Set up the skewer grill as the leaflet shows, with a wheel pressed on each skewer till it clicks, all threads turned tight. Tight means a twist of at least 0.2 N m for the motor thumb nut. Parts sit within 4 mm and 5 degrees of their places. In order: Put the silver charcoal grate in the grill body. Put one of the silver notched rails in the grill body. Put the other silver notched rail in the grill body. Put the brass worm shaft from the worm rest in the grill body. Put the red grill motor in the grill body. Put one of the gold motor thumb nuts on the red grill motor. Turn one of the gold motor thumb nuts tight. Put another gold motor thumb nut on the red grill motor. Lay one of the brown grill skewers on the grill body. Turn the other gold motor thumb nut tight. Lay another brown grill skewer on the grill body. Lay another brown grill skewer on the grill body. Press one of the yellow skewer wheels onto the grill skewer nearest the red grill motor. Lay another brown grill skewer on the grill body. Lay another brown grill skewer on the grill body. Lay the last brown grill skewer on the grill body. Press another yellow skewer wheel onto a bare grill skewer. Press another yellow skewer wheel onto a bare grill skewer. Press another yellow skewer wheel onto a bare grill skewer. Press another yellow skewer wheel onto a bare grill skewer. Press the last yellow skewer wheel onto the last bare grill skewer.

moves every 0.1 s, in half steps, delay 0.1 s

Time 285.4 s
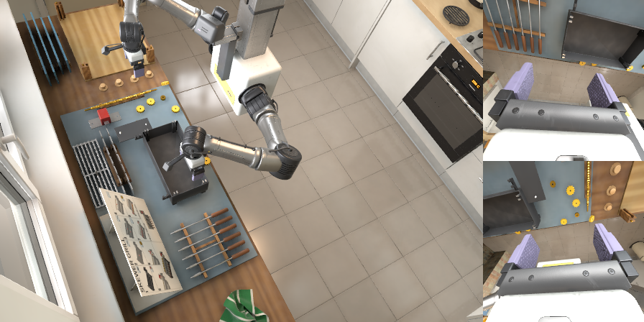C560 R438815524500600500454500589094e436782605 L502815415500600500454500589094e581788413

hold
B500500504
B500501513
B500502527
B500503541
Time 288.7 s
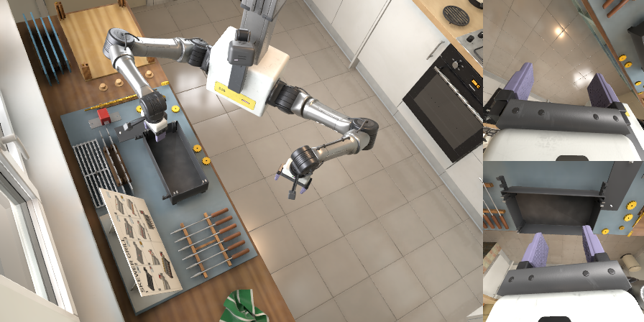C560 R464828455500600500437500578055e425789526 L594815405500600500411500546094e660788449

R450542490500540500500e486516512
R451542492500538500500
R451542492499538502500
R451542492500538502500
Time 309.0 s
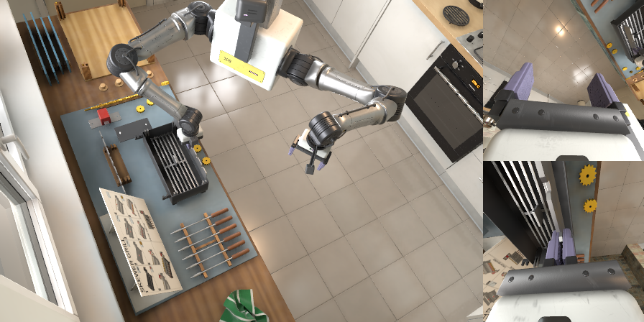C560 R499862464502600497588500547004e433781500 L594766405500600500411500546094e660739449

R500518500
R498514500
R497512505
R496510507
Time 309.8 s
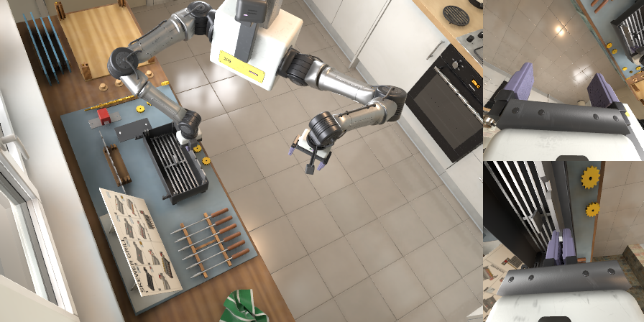C560 R499867465501600497589500547004e433785500 L594766405500600500411500546094e660739449

R502518500505498503500
R502520500505498503518
R502516500504498501500
R502512500
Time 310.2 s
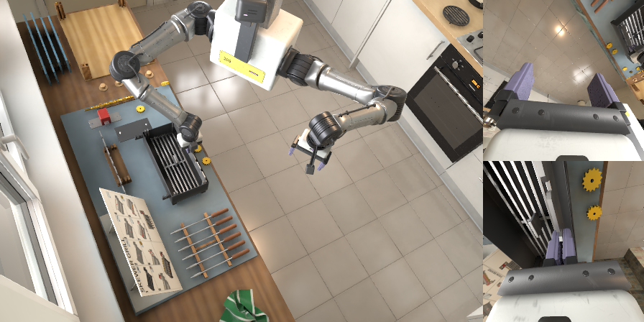C560 R499872464500600500589501547004e435788498 L594766405500600500411500546094e660739449

R502508500
hold
hold
hold
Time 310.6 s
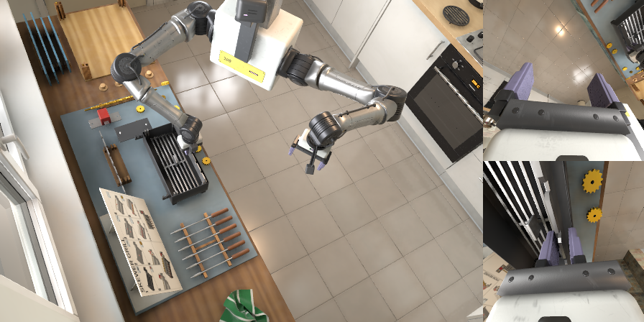C560 R499873464500600501588500547022e435789498 L594766405500600500411500546094e660739449

hold
hold
R500488500
R500474500
R500450500e496464501
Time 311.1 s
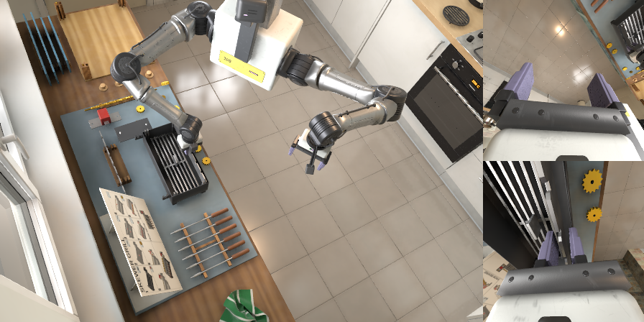C560 R499872464500600500588500547022e435788498 L594766405500600500411500546094e660739449

R498432499e493450504
R487424497e485444514
R472432497
R449460494
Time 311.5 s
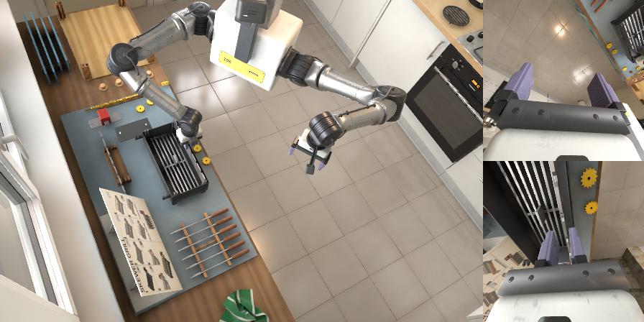C560 R497858464500600500588500547022e433779499 L594766405500600500411500546094e660740449

R429490489
R410516485
R400530486
R393538485
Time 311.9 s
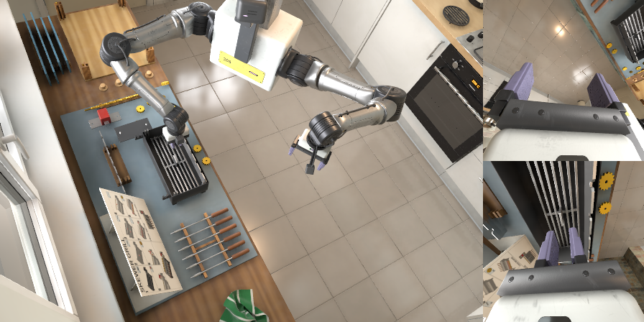C560 R482857462500600500588500547022e426776508 L594766405500600500411500546094e660740449

R393538484e469516543
R395538483e474514537
R395536483e480514534
R395538485e484520527
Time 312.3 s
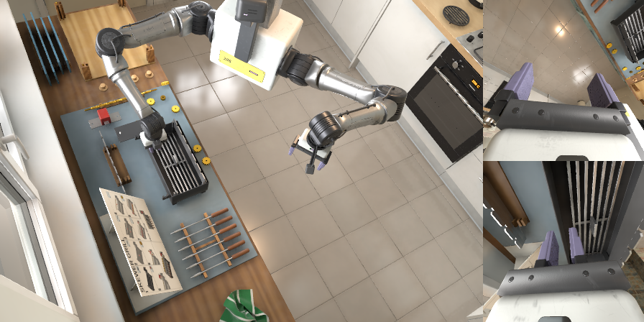C560 R460865458500600501588500547022e420780517 L594767405500600500411500546094e660739449

R395536485498502500500
R395536483
R395534485
R399536484
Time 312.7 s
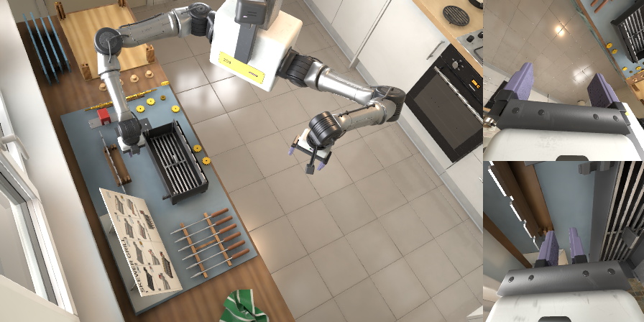C560 R436873455500600500588500547022e416786523 L594766405500600500411500546094e660740449

R405538484
R423534488
R444528491
R469520493
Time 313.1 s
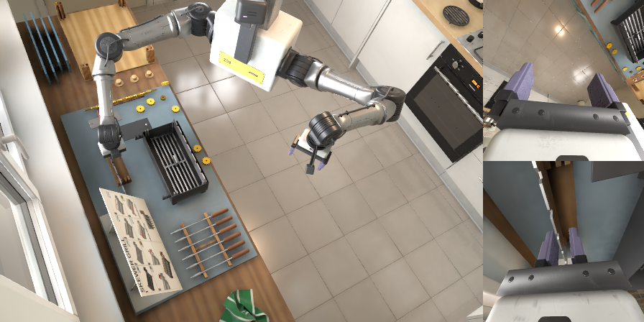C560 R420879453500600500589500547022e417791523 L594766405500600500411500546094e660740449

R487514497
hold
hold
hold
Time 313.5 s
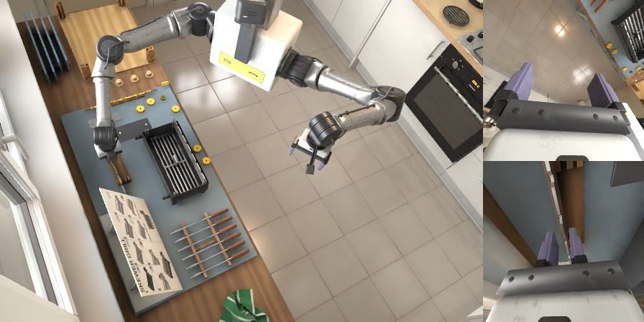C560 R417882452500600500588500547022e417794522 L594766405500600500411500546094e660740449

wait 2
R500508500
R500516500
R500528500
R500534500
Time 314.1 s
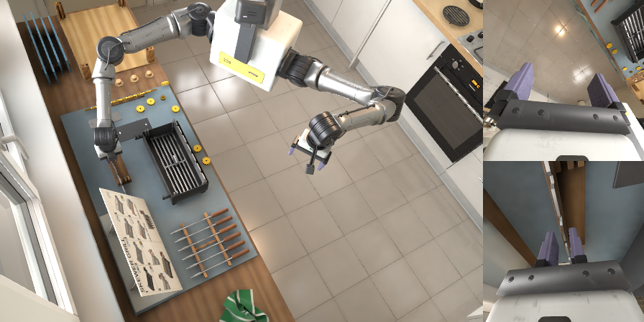C560 R417884452500600500588500547022e418795522 L594766405500600500411500546094e660740449

R498538500
R500534500500500500478
R500524500
R500514500
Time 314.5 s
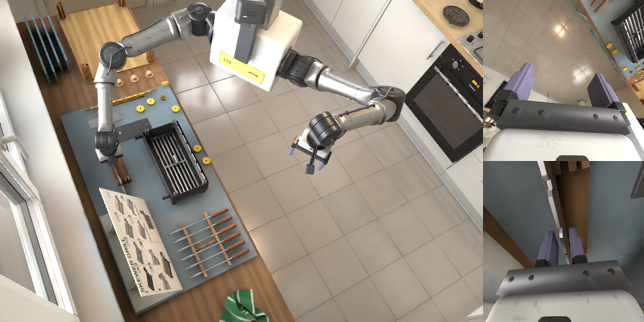C560 R417891452500600500588500547022e419799520 L594766405500600500411500546094e660740449

hold
hold
hold
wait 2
R500488500
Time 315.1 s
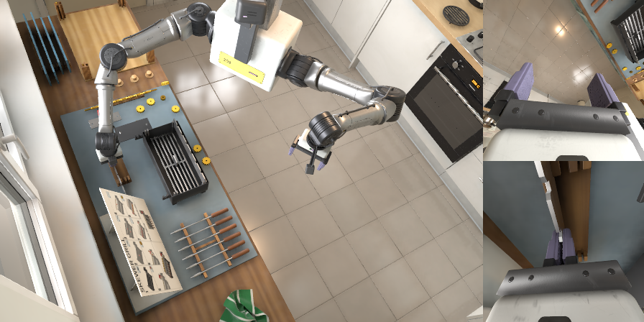C560 R417892452500600500589500546004e420801520 L594766405500600500411500546094e660740449

R500474500
R500450500
R505430503
R516414508
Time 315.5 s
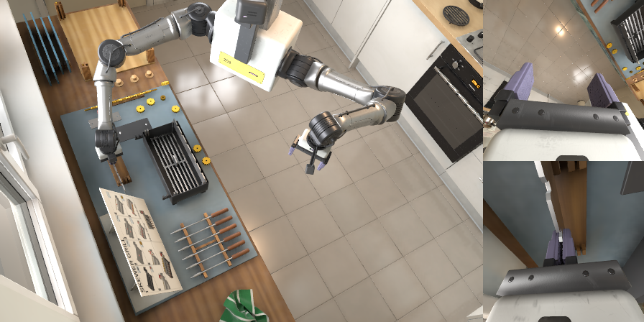C560 R417886452500600500589500547004e418797521 L594766405500600500411500546094e660740449

R531412517
R552418528500500498500e480438534
R566424535498500499500e480442536
R576436541498500499500
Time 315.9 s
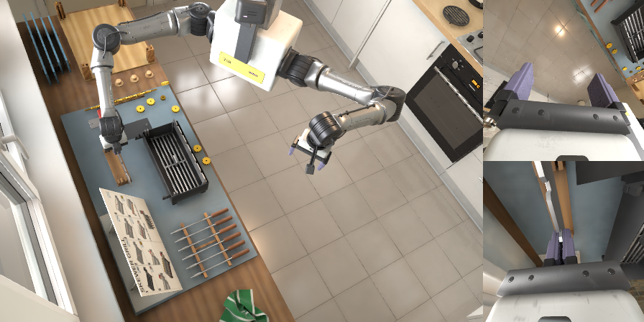C560 R425868457500600499589500547004e414786528 L594766405500600500411500546094e660740449

R581446546
R589462550500500498500
R591476549497500497500
R586490547
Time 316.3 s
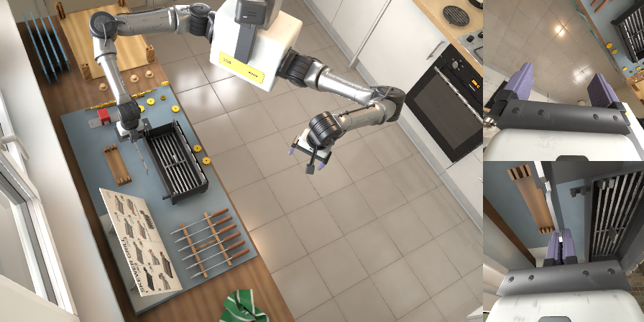C560 R442858466501600497589501546004e411778534 L594766405500600500411500546094e660740449

R574496539
R552500528500498498500
R533500518
R515500509
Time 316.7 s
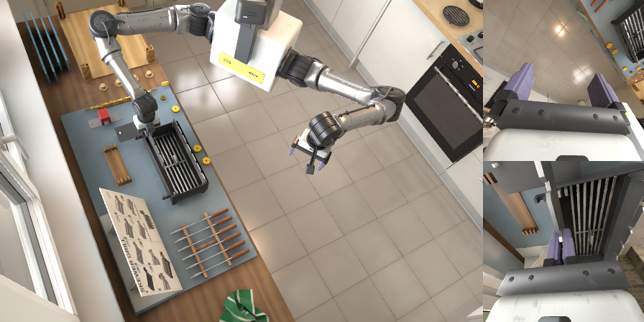C560 R456858473502600496588500547004e411778535 L594766405500600500411500546094e660740449

hold
hold
R500498500
Re501494498
hold
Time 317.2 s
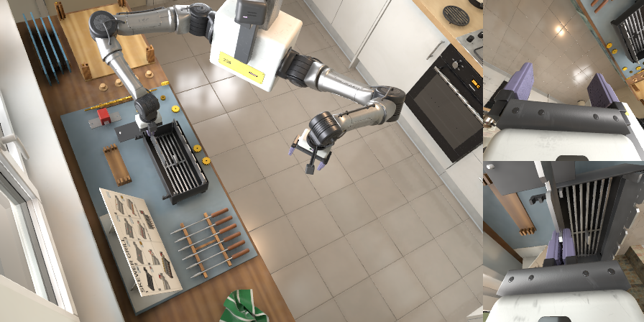C560 R457858474502600496588500547004e411778535 L594766405500600500411500546094e660740449

hold
hold
R511498477e510494473 Le504492499
R525500451500502500500e521498445
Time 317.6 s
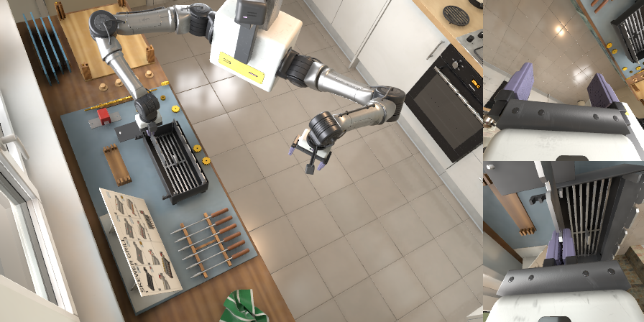C560 R457858474502600496588500547004e411778535 L594766405500600500411500546094e660740449

R538500422e534498421
R545506415
R545502417
R540504428
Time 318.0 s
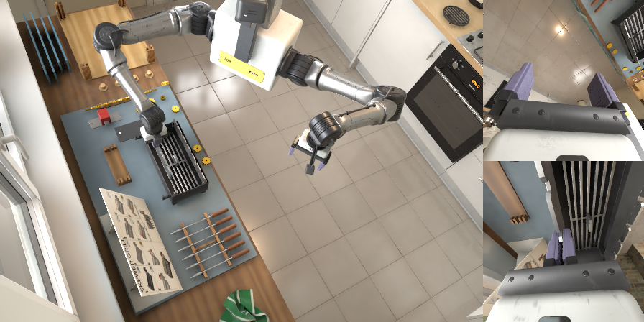C560 R465858458502600497589500546004e417778521 L594766405500600500411500546094e660740449

R527506450
R515510469
R507512486
R502516493
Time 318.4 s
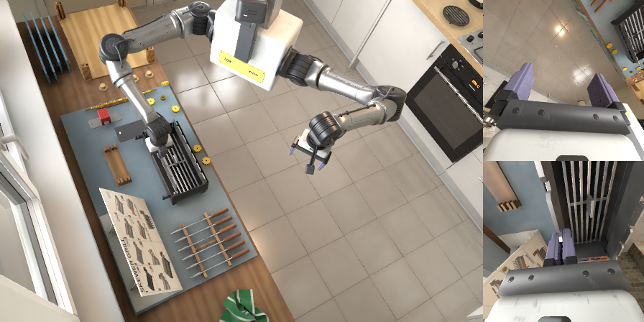C560 R470860449502600496589500546004e424780510 L594766405500600500411500546094e660740449

R500518500
R498520500
R498518500
R500514500
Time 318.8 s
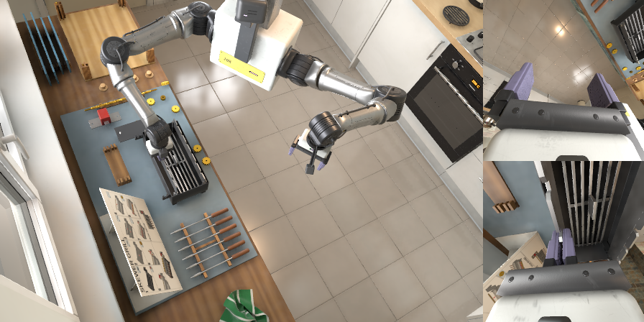C560 R470864449502600496589500546004e425783509 L594766405500600500411500546094e660740449

R499510502
R497506505
R497506505
R500508502
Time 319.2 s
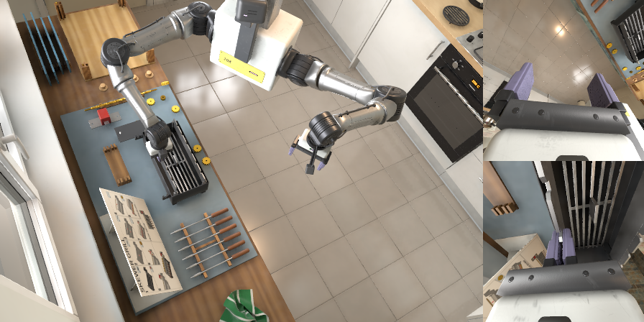C560 R470867449502600496589500546004e425784510 L594766405500600500411500546094e660740449

R500514500502500501500
R500518498503500503500
R500520498505500503500
R501520498505500503518
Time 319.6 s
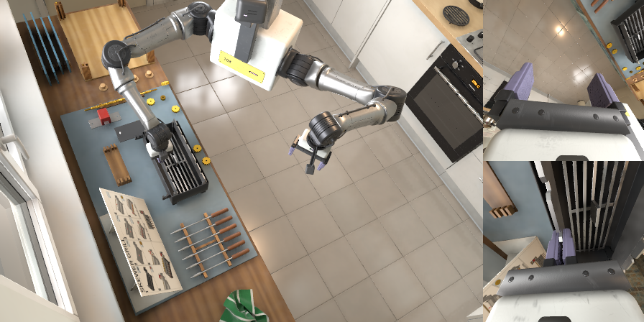C560 R470870449501600498589500546004e425786508 L594766405500600500411500546094e660740449

R502516500
R501512498
hold
R500502500
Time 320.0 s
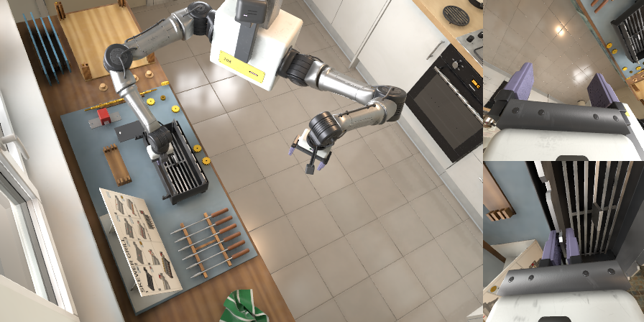C560 R470873449500600500589500546017e427788507 L594766405500600500411500546094e660740449

hold
hold
hold
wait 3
R500490500
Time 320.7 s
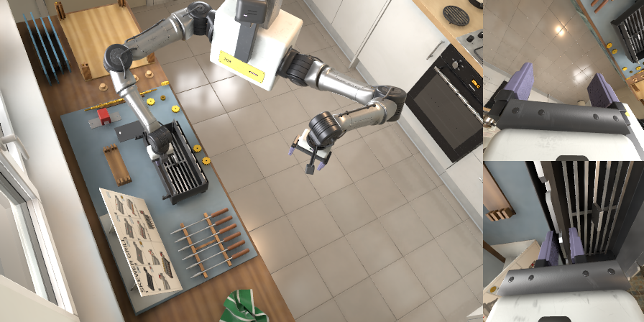C560 R470873449500600500589500546022e427788507 L594766405500600500411500546094e660740449

R498476500
R495456505500498500500e493466506
R491442515500494500510
R483436529500486500500
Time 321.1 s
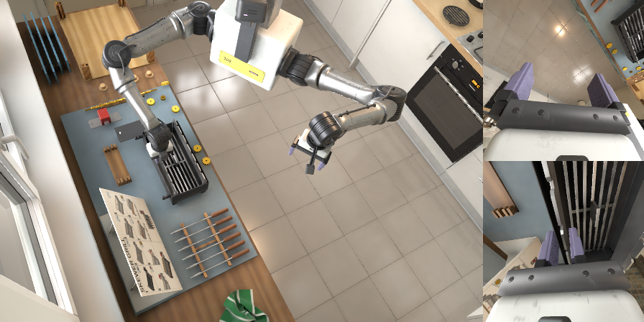C560 R470867450500600499588500547022e426785508 L594766405500600500411500546094e660739449

R472440546502478500500
R462448563502470500500
R457458575500464500500
R452472582500462500500
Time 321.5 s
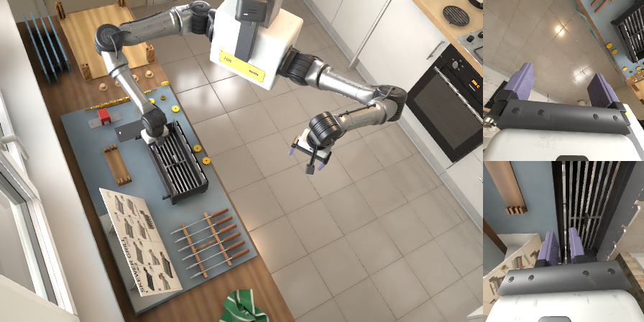C560 R463855460500600500579500562022e419776517 L594766405500600500411500546094e660739449

R449480585502462500500
R447490585502462500500
R449496585500462500500e470490596
R450500587500460502500e475494599
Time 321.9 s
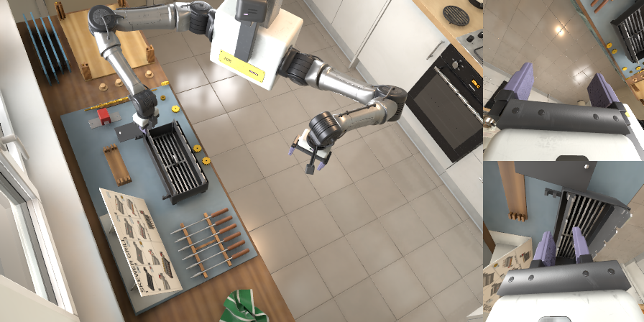C560 R453851477500600500559500581032e411773537 L594766405500600500411500546094e660739449

R448502587500460502500
R449510585502462500500
R451520582502462500500e490534610
R452530580500462500500e498534606
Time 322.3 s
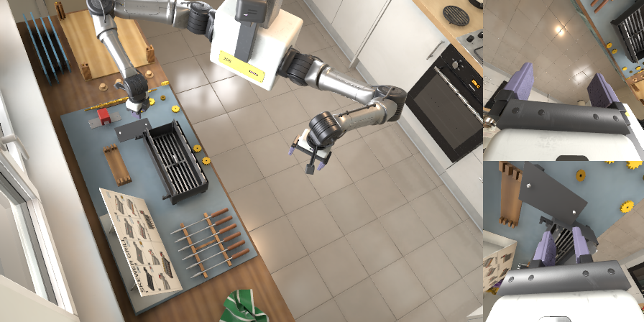C560 R443852495500600500534500594032e406774558 L594766405500600500411500546094e660739449

R452538580500462500500e503532602
R452542578500460500500e512528596
R452546578502460501500e516530595
R453546578500462502500e517520586
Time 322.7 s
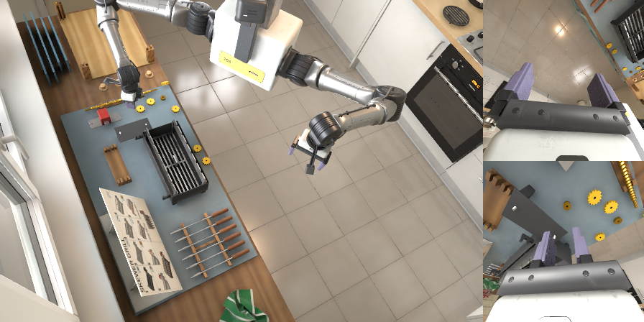C560 R433860511500600500507500600032e407781580 L594766405500600500411500546094e660740449

R453546578500462500500e522514581
R453544578500462500500e523512577
R453544578500462500500
R455544575500462502500
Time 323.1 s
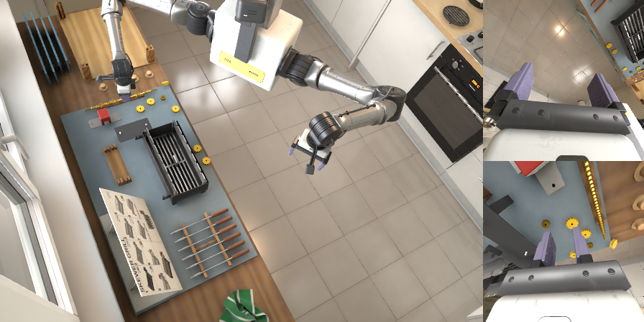C560 R422871530500600500477500597032e412785601 L594766405500600500411500546094e660740449

R458544570500464502500
R467540556500472500500
R475534541500480500500
R485522522500488500500
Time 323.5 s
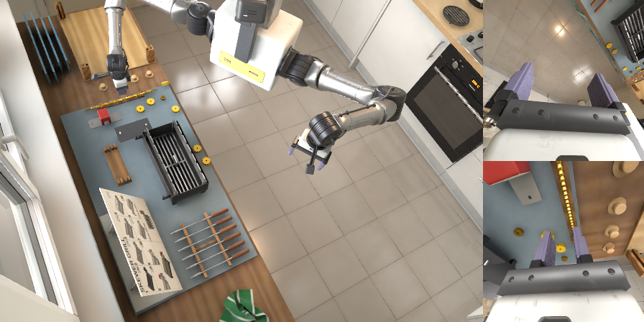C560 R415878541500600500458500591032e416785607 L594766405500600500411500546094e660740449

R494514510500494500500
hold
hold
hold
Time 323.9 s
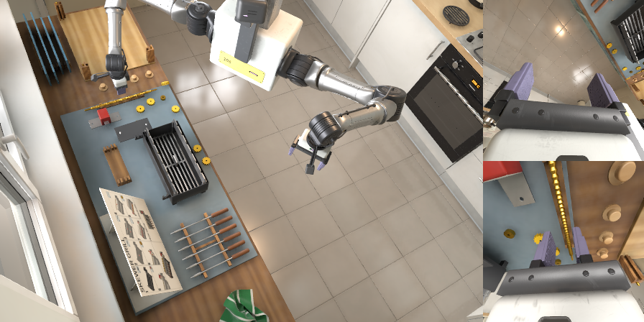C560 R414881543500600500454500589032e416785608 L594766405500600500411500546094e660740449

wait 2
R500508500
R500518500
R500534500
R498548499500498500500
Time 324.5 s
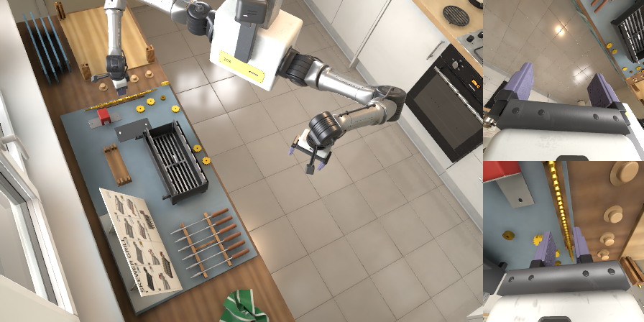C560 R414883543500600500455500589032e415786607 L594766405500600500411500546094e660740449

R498560499
R500564498
R502556500e491522463
R500542500500500500468e493522473
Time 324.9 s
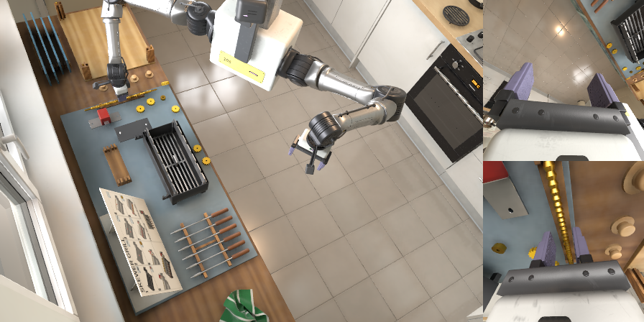C560 R414897542500600500454500589032e411789596 L594766405500600500411500546094e660740449

R500528502
R498514499
hold
hold
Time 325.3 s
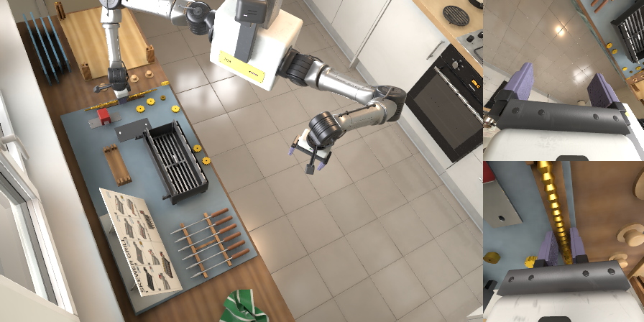C560 R414901543500600500454500589019e411791594 L594766405500600500411500546094e660740449

hold
hold
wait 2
R500488500
R501476498
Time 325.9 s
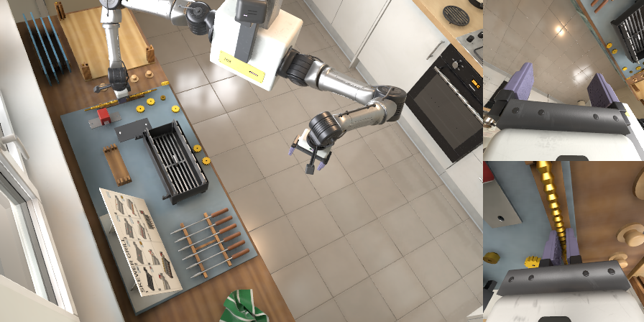C560 R414901543500600500454500589012e411791594 L594766405500600500411500546094e660740449

R504458491500506500500
R506444482500512500500
R513438468500520500500
R520440456500528500500
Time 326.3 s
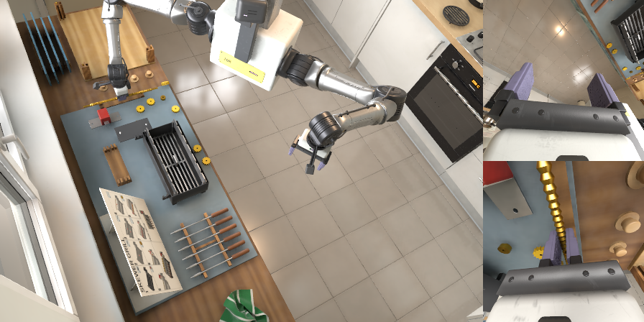C560 R415892540500600500459500591012e412788598 L594766405500600500411500546094e660740449

R526446446500534500500
R527448442500538500500
R526450440500538500500
R526452440500538500500
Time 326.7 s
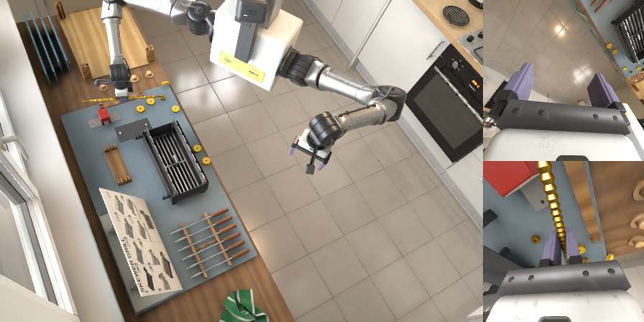C560 R420881529500600500483500599012e411787596 L594766405500600500411500546094e660740449

R528454439500538500500
R528452439500538500500
R528450439500538500500
R526452440500538500500e489492447
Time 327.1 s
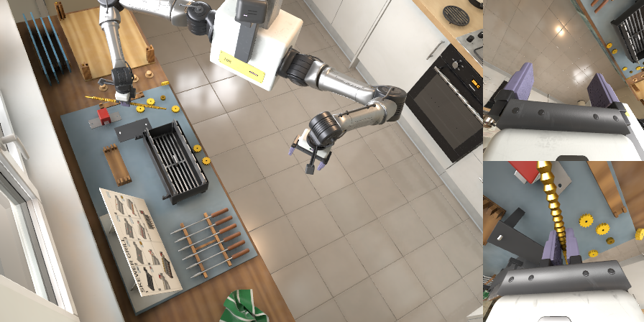C560 R426871517500600500511500599012e409788589 L594766405500600500411500546094e660740449

R528458439500540500500
R529464435500538500500
R531474435500538500500
R532484430500538500500
